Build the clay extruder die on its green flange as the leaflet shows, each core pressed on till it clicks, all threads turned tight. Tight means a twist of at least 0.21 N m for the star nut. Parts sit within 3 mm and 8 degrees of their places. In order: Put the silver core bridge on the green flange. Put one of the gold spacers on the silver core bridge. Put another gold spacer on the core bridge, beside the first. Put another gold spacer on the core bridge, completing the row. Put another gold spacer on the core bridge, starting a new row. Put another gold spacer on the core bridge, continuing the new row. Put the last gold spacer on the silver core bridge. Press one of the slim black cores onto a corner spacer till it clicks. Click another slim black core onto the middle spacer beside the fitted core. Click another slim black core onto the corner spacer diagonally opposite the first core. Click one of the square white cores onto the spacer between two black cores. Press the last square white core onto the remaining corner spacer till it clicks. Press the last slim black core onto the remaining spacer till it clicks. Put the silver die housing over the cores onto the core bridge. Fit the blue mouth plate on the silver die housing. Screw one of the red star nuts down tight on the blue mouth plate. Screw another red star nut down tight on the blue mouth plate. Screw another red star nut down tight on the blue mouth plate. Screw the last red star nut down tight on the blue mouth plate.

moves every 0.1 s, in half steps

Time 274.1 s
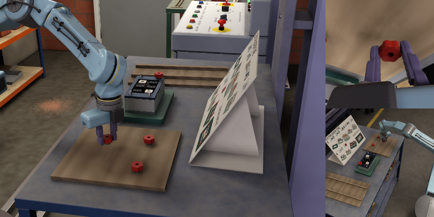C525 R467639502501600500427501431029e406560550

R532466592500408500500
R532468590500408500500
R534470592498408500500
R532470592498408500500
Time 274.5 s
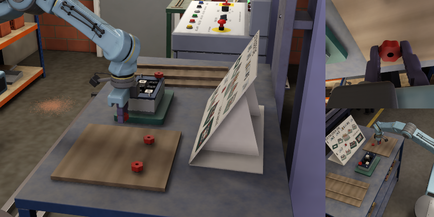C525 R474632522500600500488500401029e406554558

R532468592500406500500
R532470592502408500500
R532472592500410498500
R532474590500410498500
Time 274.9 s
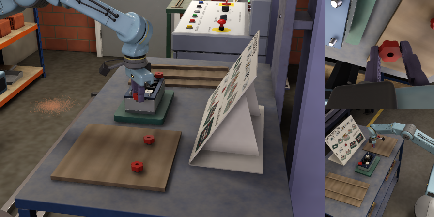C525 R481626542500600500556500417029e406551565

R530480583500414500500
R524498563500434500500
R515512542500456500500
R506512520500480500500
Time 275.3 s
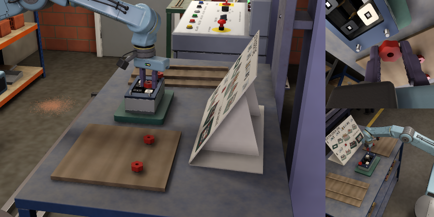C525 R487624556500600500589500455029e408555569

R503504507
hold
hold
hold
R500510498
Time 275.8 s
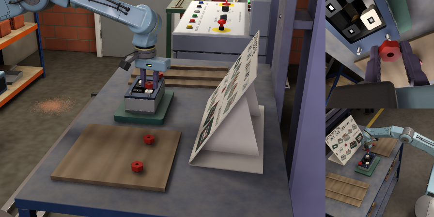C525 R487625557500600500590500457029e408555570

R500520498
R500524498
R502520500500508500500
R503514505500544500500
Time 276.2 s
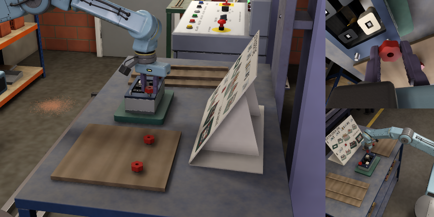C525 R487629557500600500589500454029e409558569

R506506508500584500500
R510502509500604500500
R511502507500608500500
R513502505500608500500
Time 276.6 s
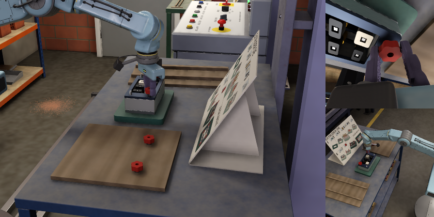C525 R489630558500600500539500408029e410561573

R514502503500608502500
R515502499502608500500
R513502497502608500500
R512502494500606500500
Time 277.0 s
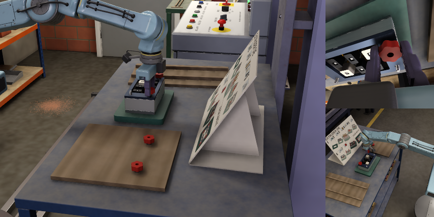C525 R492630558500600500459500409029e412567574

R512502493500604500500
R511502490502604500500
R509502490502602500500
R505502489502602500500
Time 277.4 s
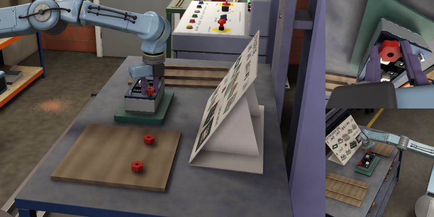C525 R494630556500600500407500464029e414574572

R503502486502602500500
R501502488502602500500
R499502487500604500500
R496502489500606500500
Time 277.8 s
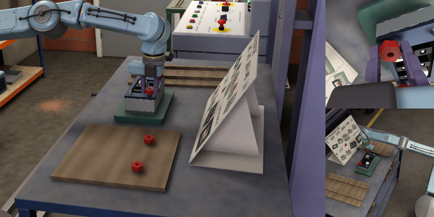C525 R494630554500600500408500539029e414575571

R494502488502606500500
R492502490502606500500e501492521
R491502494500606500500e502490527
R489502495500608500500e500488525
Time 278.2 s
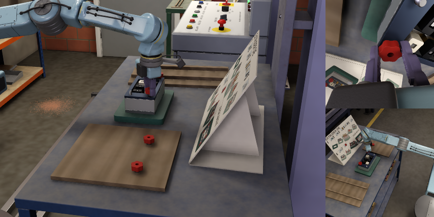C525 R492630552501600500464500593029e413572576

R488502497500608500500e500490527
R488502499501608502500e498494524
R489504504502610500500e499496531
R493502503500584500500
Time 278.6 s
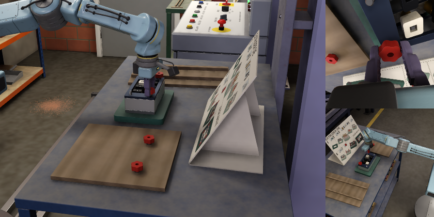C525 R489630552500600500544500590029e413570582

R498502501500540500500
hold
hold
R500502498500498500510
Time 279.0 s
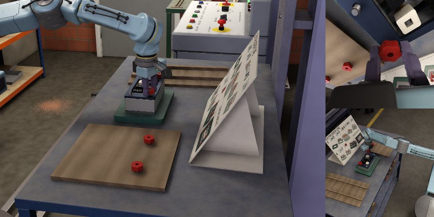C525 R488630552500600500559500581029e413570584

R500500498500492500508
R504500493500452500500
R511500490500410500500
R514500491500390500500
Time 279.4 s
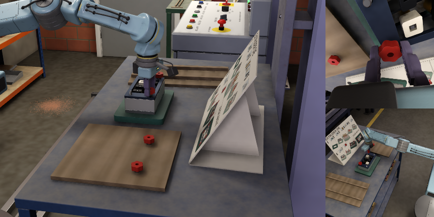C525 R489630552500600500528500596029e413570581

R516500493500388500500
R517500498500388500500
R517500506500392500500
R514500509500394500500
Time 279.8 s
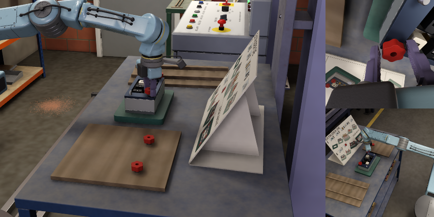C525 R493630551500600500448500585037e414575572

R512500511500394500500
R509500514500394500500
R505500515500396500500
R502500517500398500500
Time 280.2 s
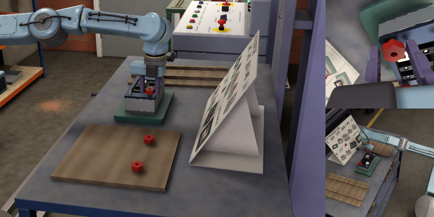C525 R495630554500600500402500522037e414580568

R500498516500400500500
R496500516500400500500
R492502515500398500500
R490500516500396500500
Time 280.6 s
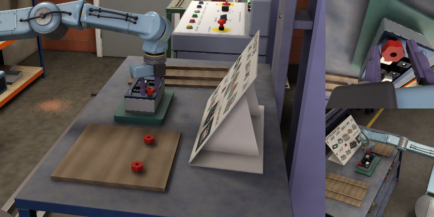C525 R494630558500600500415500448037e414575572

R489500512500398500500
R488498509500396500500
R484498508500394500500e490460516
R483500504500394500500
